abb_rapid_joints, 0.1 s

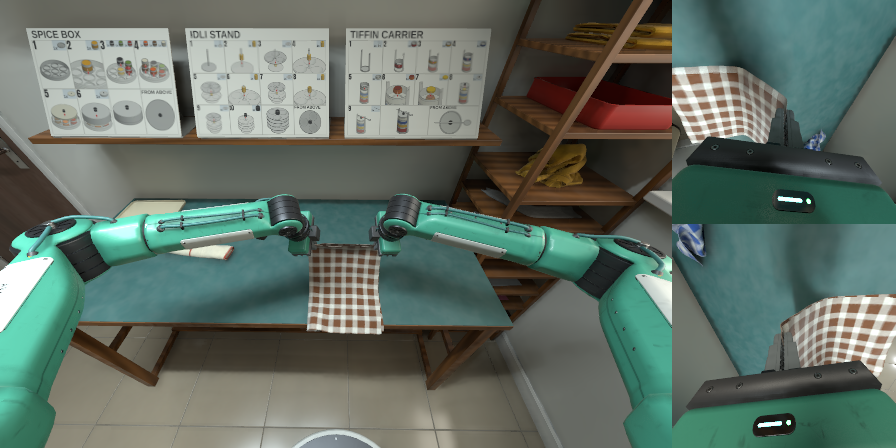R joints 73 38 -83 108 55 -77 -22, 622 -125 945, 41 9 -91, -91 -3 -41, 3. L joints 78 34 -90 106 58 -68 -19, 624 70 945, 40 -20 -89, 91 -6 42, 3. Torso joints 671. Base. Head 0 42. Camera 140 0 1469, 74 0 -67, 0 -100 0
T_ROB_R: MoveAbsJ [72.8,38.3,-82.8,108.2,55.2,-77.1,-21.9], vmax, fine, tool0;
T_ROB_R: g_MoveTo 2.7;
T_ROB_L: MoveAbsJ [78.0,34.2,-89.8,106.2,58.2,-68.2,-18.9], vmax, fine, tool0;
T_ROB_L: g_MoveTo 2.7;
Set_torso [671.5];
Set_base [0.0,0.0,0.0];
Set_head [0.0,42.0];

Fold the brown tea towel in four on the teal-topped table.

T_ROB_R: MoveAbsJ [72.6,38.4,-83.0,108.4,54.5,-76.9,-21.6], vmax, fine, tool0;
T_ROB_R: g_MoveTo 0.0;
T_ROB_L: MoveAbsJ [77.7,34.2,-89.9,106.4,57.4,-67.9,-18.6], vmax, fine, tool0;
T_ROB_L: g_MoveTo 1.0;
